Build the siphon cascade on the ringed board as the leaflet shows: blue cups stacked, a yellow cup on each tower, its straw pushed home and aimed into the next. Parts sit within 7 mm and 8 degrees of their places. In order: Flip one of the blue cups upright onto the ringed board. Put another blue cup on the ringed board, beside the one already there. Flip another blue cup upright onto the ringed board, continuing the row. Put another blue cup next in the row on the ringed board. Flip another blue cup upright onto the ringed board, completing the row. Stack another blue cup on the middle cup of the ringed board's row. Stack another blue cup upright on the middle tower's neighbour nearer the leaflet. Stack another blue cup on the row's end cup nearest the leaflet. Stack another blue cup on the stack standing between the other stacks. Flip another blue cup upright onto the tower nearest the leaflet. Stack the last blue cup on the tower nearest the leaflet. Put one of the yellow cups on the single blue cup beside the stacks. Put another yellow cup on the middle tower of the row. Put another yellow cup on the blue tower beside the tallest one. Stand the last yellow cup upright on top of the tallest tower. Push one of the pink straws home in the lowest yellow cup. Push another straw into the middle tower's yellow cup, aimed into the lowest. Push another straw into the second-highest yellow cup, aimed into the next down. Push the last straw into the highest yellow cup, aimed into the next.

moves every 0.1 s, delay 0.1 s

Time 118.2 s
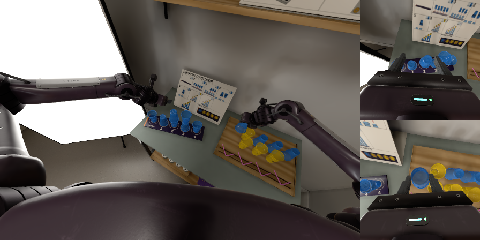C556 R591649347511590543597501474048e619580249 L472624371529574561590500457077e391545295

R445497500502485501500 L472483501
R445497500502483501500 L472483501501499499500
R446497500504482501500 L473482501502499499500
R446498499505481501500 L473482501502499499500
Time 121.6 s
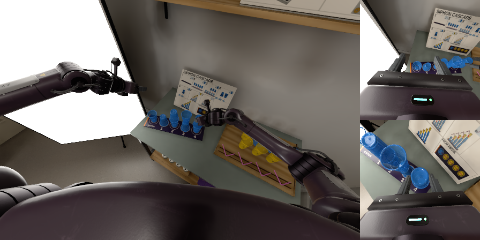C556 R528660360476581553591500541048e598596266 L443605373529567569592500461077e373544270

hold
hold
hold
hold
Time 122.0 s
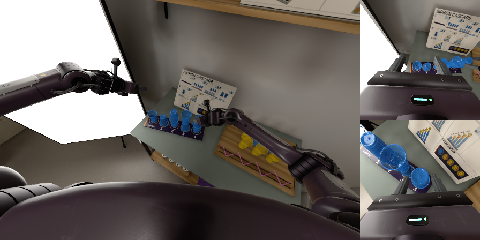C556 R528660360477582553591499541060e598596267 L443605373529567569592500461077e373544270

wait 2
R500497499
R500493499
R501484499
R505478497
R521479493498505501500
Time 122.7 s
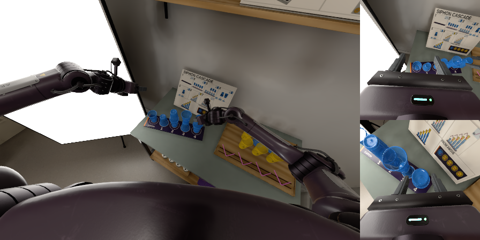C556 R528656360477582553591499541060e599595267 L443605373529567569592500461077e373544270

R540485488495511501500
R552492485493515500500
R556498484493516500500
R558501484494518500500
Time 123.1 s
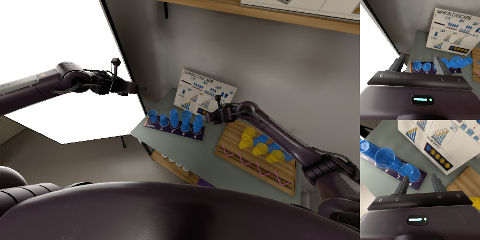C556 R543649356483585551596502528060e606591263 L443605373529567569592500461077e373544270

R558503483494519499500
R557505483494519499500
R556506484494520499500e510494487
R556508484495521498500e508496487
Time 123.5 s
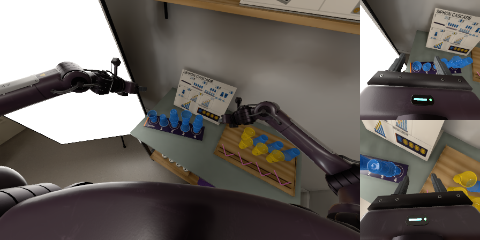C556 R568651349497589546600503500060e613586254 L443605373529567569592500461077e373544270

R557509484496522498500
R557509484496523498500
R556509484497523497500
R555510484498523496500
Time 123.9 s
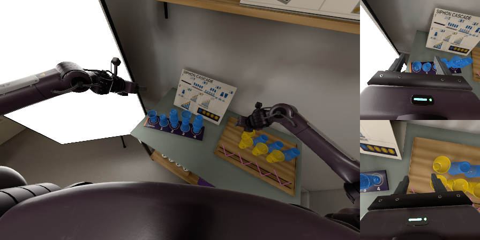C556 R593655342514592537594500467060e617583248 L443605374529567569592500461077e373544270

R556511483499524496500
R556510483500524495500
R555509482501524495500
R554510481502524494500
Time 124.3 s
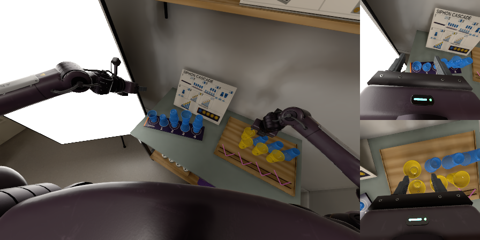C556 R618659335531591528576494435060e619581245 L443605374529567569592500461077e373544270

R554510480502524493500
R552510478503524493500
R552509477505525492500
R552508475506526490500
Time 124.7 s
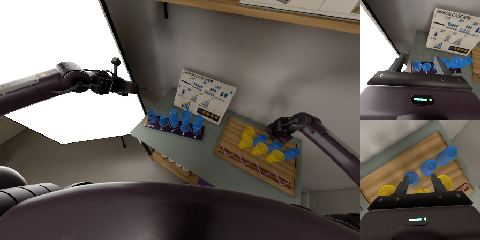C556 R642664327547587516547491412060e620580242 L443605374529567569592500461077e373544270

R550508473507525490500
R545508475507523490500
R539507477507520490500
R523509485505512493500
